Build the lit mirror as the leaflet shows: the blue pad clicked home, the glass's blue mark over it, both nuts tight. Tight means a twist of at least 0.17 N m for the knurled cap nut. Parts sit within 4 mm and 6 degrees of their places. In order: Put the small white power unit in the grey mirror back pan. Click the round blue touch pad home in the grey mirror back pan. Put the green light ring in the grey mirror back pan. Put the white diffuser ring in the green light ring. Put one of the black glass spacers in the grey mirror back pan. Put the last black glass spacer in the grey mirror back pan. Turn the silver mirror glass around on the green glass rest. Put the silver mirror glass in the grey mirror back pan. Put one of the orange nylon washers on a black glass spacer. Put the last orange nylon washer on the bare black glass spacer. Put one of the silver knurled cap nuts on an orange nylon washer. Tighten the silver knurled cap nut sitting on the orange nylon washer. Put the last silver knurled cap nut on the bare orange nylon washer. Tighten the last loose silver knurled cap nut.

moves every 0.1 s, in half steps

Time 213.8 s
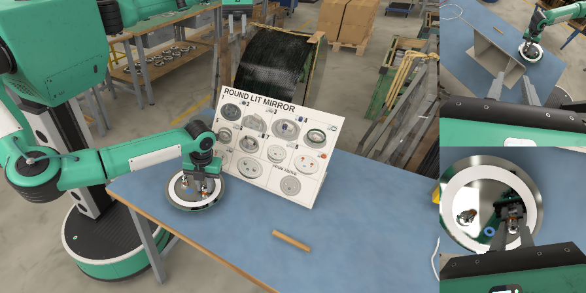C540 R486663391500600500594500467023e403598348 L517570492498563423400500502033e455558600

R496498500502614499500
R496498500502614499500e498528514
R496498500503616501500
R496498500503616501500
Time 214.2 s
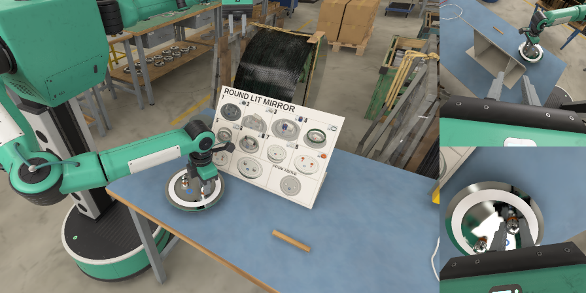C540 R486663391501600500540499408023e402603349 L517570492498563423400500502033e455558600

R496498500501616502500
R496500500501616502500
R496500500503616501500
R496500500503614501500e496532521
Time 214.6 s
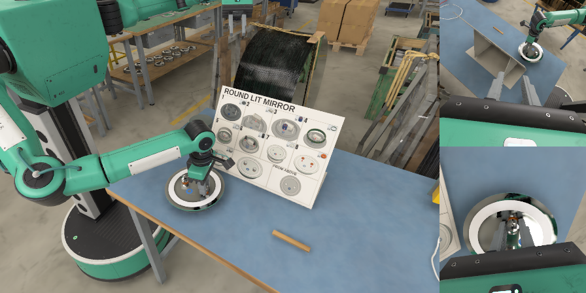C540 R486663391500600499459499409023e401607352 L517570492498563423400500503033e456558600

R496500500503614501500
R496500500503616501500
R496500500503616501500
R496500500502616499500
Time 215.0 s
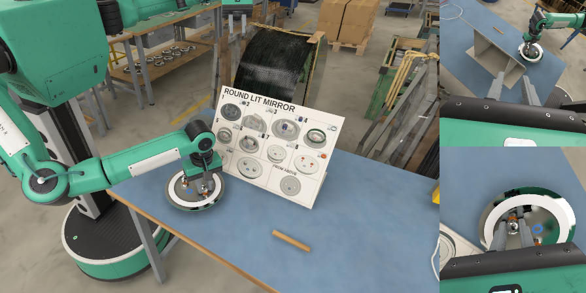C540 R486663391500600500405500469023e400613356 L517570492498563423400500503033e456558600

R496500500500614500500
R496500500500614500500e495534533
R496500500502600499515
R496500500502524499509
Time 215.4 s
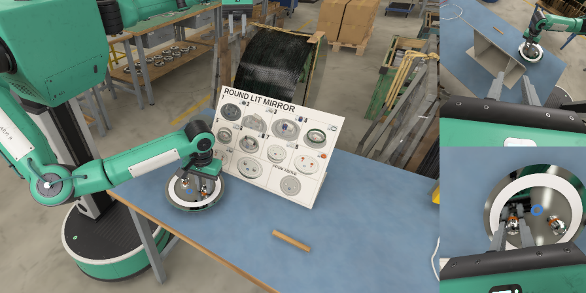C540 R486663391500600500411500545033e398620361 L517570492498563423400500503033e456558600

R497500499500440500500
R499496498500394500500
R498498501500384500500
R497498499499384498500
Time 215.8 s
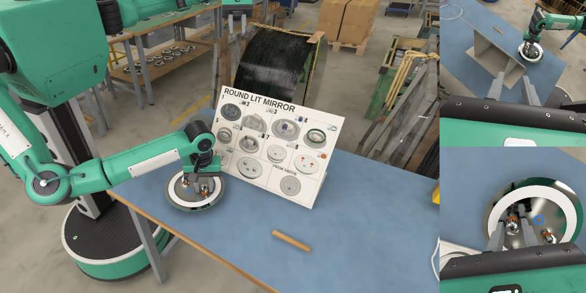C540 R486663391499600500401499488032e399615357 L517570491498563423400500503033e456558600

R497496499499384498500
R497496499500386500500
R498498501500386500500
R498498501499384498500e508478490
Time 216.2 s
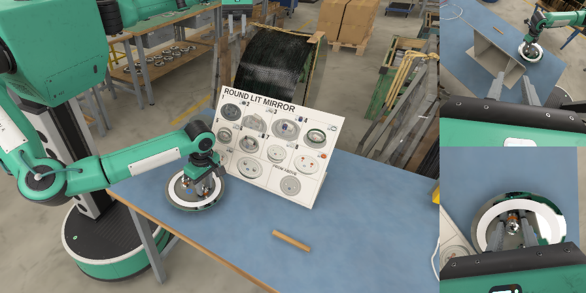C540 R486663391500600499441499419032e401609353 L517570492498563423400500502033e456558600

R498498501499384498500
R497496499500386500500
R497498499500386500500
R499498498500384500500
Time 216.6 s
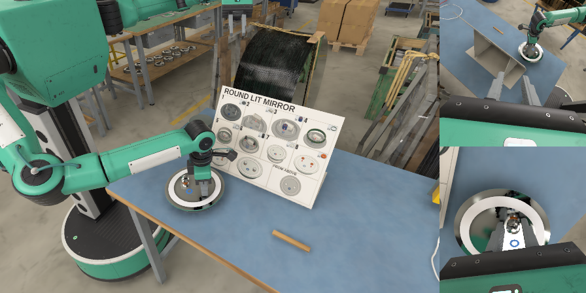C540 R486663391500600499520499402032e402603350 L517570492498563423400500502033e456558600

R497498499500384500500
R498496501502386499500
R498498501502386499500
R497498499499384498500
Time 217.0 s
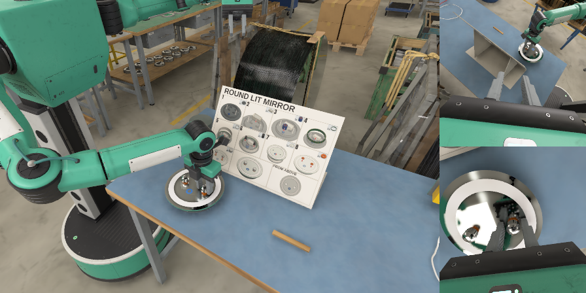C540 R486663391500600500586500448032e403598348 L517570492498563423400500502033e456558600

R497498499499384498500
R497496499499384498500
R497498499500386500500e507488501
R497498499500386500500
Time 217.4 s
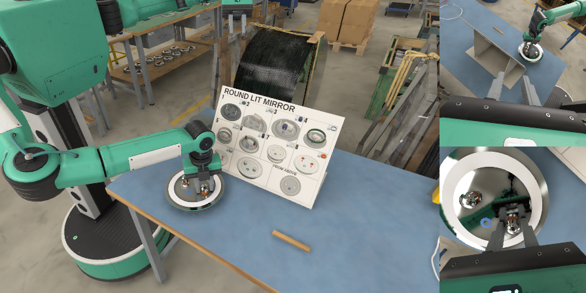C540 R486663391500600500598500519032e404594347 L517570492498563423400500503033e456558600

R498498501500384500500
R497498499499384498500
R497498499499392498500
R497498499500430500500
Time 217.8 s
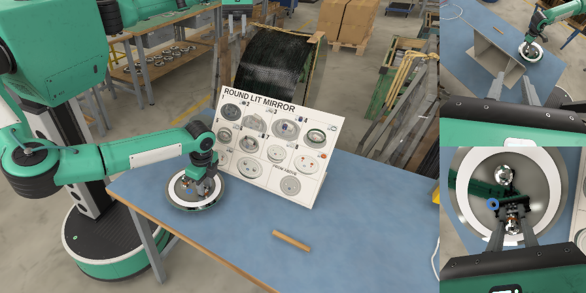C540 R486663391500600500545500589032e405591346 L517570492498563423400500502033e456558600

hold
R498498501500496500500
hold
R496498500500508500483
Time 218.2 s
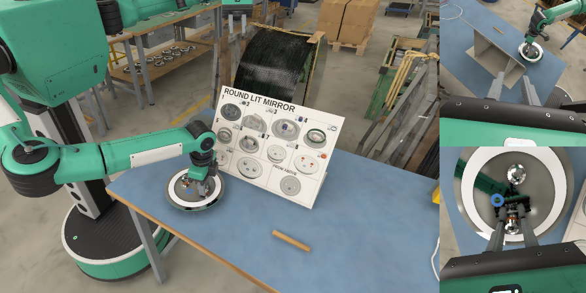C540 R486663391500600500534500594032e406590346 L517570492498563423400500502033e456558600

R496496500500546500500
R498496501500588500500
R497496499500612500500
R497496499502616499500
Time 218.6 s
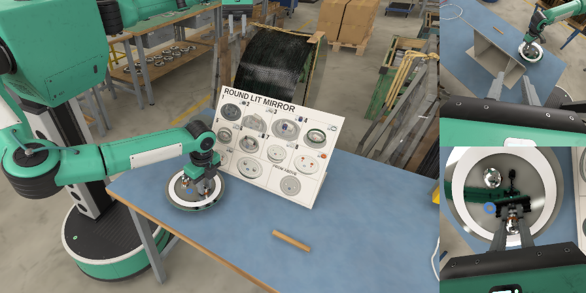C540 R486663391500600500576500565023e405592346 L517570491498563423400500503033e456558600

R497496499502616499500
R497496499502616499500e495526509
R497496499502616499500
R497498499502616499500
